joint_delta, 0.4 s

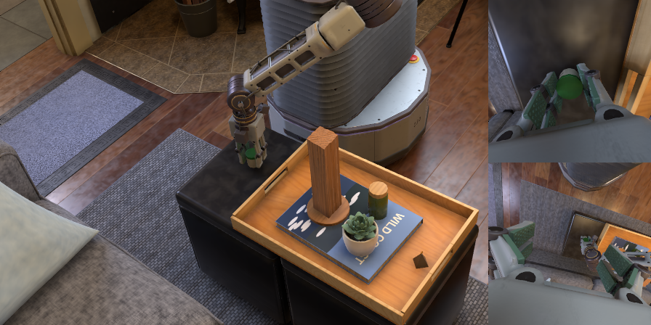R joints 113 31 -90 100 -69 97 -109, 506 -37 854, 0 0 -100, 0 100 0, 112. L joints 91 19 -126 74 102 -57 65, 629 115 439, -1 0 -100, -26 97 0, 38. Torso joints 29. Camera 1507 1053 1704, -47 -53 -71, -64 76 -14

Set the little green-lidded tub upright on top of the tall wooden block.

R499500501500499500500500 L579543512568524451502497
